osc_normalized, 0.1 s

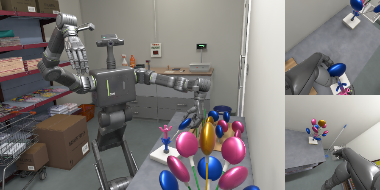R 519 -322 1408, -1 0 -100, 100 0 -1, 96, tips 15 -12 123, 21 106 124, 4 106 125, -13 107 122, -28 104 102. L 590 180 1057, -43 -59 -69, -76 -17 63, 28, tips 16 -24 126, 21 -69 126, 5 -67 125, -10 -40 66, -21 -39 60. Base. Camera 1467 -534 1547, -85 44 -28, 47 88 -6

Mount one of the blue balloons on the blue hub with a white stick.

[0.000, 0.000, 0.000, 0.000, 0.000, 0.000, -1.00, 0.000, 0.000, 0.000, 0.000, 0.000, 0.000, 0.000, 0.000, 0.000, 0.000, 0.000, 0.000, 0.000, 0.000, 0.000, -0.005, 0.010, -0.007, -0.013, 0.003, -0.001, 0.73, 0.000, 0.000, 0.000, 0.000, 0.000, 0.000, 0.000, 0.000, 0.000, 0.000, 0.000, 0.000, 0.000, 0.000, 0.000, 0.000, 0.000, 0.000]
